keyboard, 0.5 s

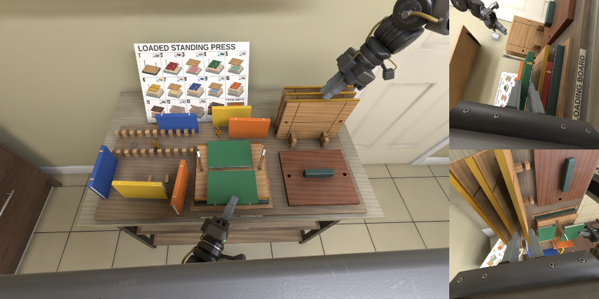R 312 468 513, -47 88 -1, 3 0 -100, 19. L 26 617 220, 45 0 89, 0 100 0, 14. Base. Camera 722, 0 84 55, 100 0 0

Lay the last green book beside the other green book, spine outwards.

R> d1 f41 L> f23 s1 k1 q1 x7
